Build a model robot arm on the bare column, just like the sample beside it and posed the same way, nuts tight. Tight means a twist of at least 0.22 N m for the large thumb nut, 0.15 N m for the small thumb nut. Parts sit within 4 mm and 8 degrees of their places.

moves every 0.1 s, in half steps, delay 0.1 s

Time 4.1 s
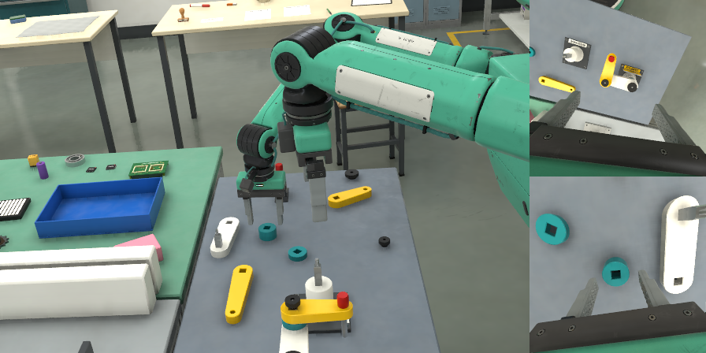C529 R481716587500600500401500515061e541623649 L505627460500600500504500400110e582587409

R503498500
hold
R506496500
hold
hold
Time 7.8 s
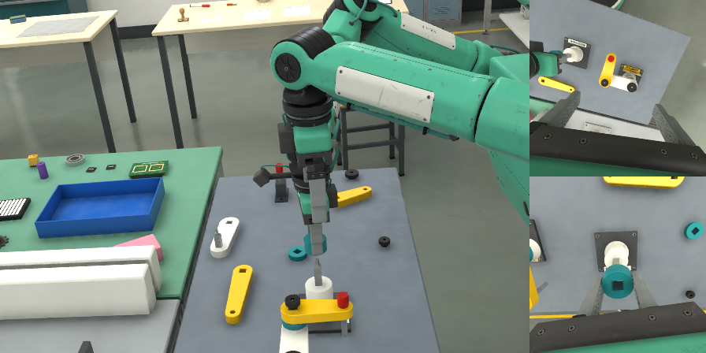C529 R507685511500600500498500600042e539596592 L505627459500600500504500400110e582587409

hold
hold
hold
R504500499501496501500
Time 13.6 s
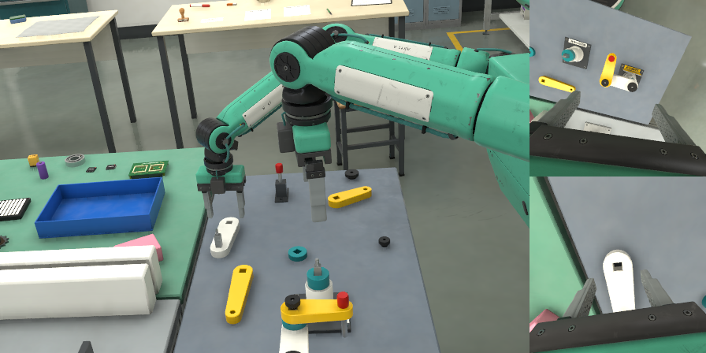C529 R457716596500600500598500482068e535628639 L505627460500600500504500400110e582587409

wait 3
R503498500
hold
R504498499
hold
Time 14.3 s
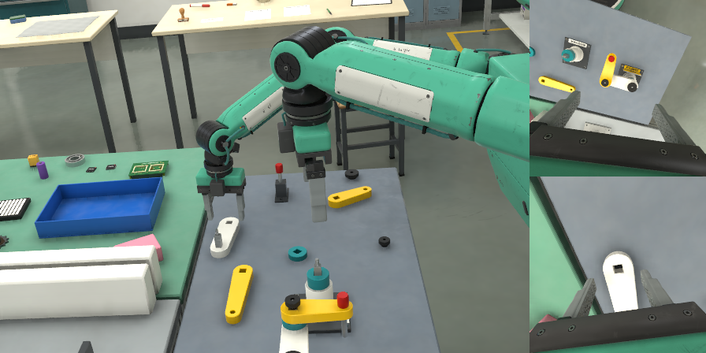C529 R457716596500600500598500481068e535629639 L505627460500600500504500400110e582587409

hold
hold
R503516500
R504534499
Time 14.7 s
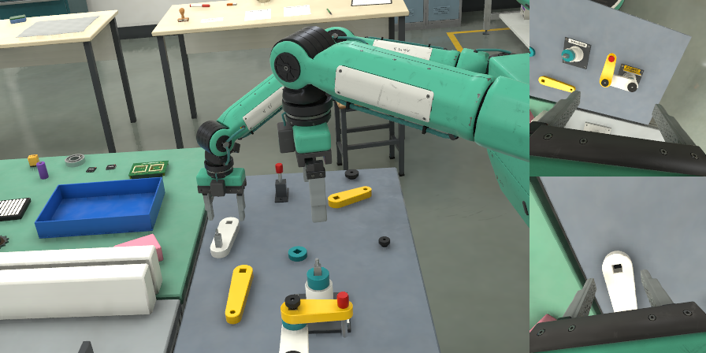C529 R458718596500600500598500481068e534630639 L505627460500600500504500400110e582587409

R504538499
R503530500
R501514501
hold
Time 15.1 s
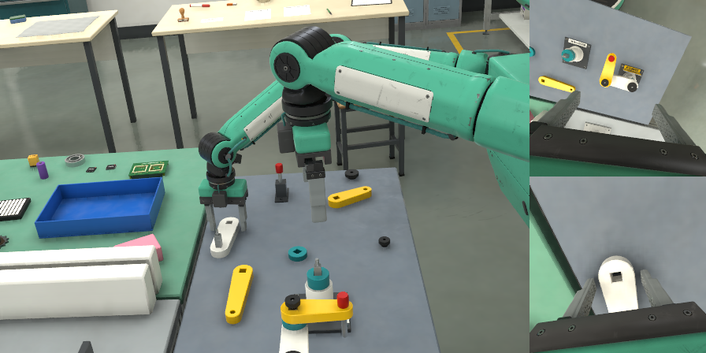C529 R458724596501600500598499481068e534633638 L505627460500600500504500400110e582587409

R503498500
hold
R503498500501500501460
R503498500501500501460
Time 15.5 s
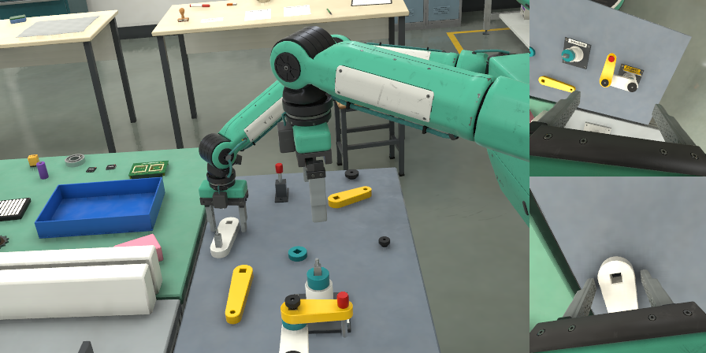C529 R458724596500600501598500481058e534633638 L505627460500600500504500400110e582587409

R503498500500500500460
R501498501500500500490
R501496501500500500490
R503482500500500500490
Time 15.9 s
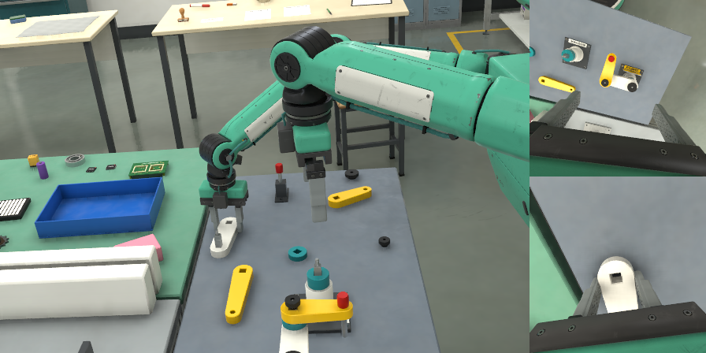C529 R458724596500600501598500481049e534633638 L505627460500600500504500400110e582587409

R506464494499494501500
R516448479499478501500
R528440459500460500500
R539446440500438500500
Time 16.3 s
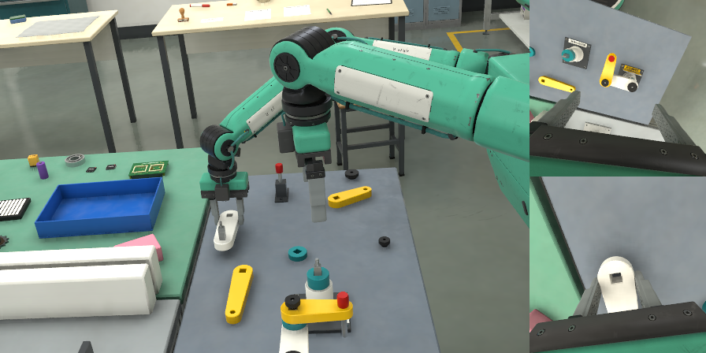C529 R461715591500600500600500498049e535628639 L505627460500600500504500400110e582587409

R547456424500422500500
R551462417500416500500
R552462416500414500500
R551462417500416500500
